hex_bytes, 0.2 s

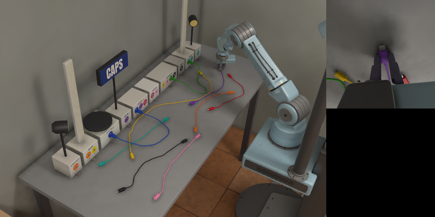R 341 1271 1910, -2 97 25, 100 1 6, 15. Base. Camera 1286, 1 64 77, 100 -1 0

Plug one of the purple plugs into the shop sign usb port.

7ED7CF7568097FF7D4FFF800800800
